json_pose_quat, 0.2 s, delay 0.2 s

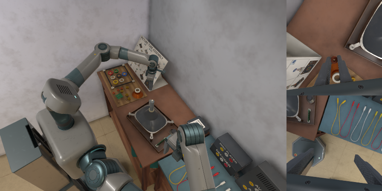R 348 -400 379, 0 0 -100, 0 -100 0, 128. L 709 180 134, 0 0 -100, -81 -58 0, 20. Base. Camera 54 -508 1144, 42 50 -76, 78 -63 2
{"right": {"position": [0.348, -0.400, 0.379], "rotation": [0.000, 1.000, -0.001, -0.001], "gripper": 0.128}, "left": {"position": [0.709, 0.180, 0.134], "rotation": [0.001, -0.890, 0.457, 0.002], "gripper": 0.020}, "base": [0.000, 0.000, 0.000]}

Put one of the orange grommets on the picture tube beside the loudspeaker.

{"left": {"position": [0.698, 0.066, 0.145], "rotation": [-0.001, -0.890, 0.457, 0.002], "gripper": 0.012}}
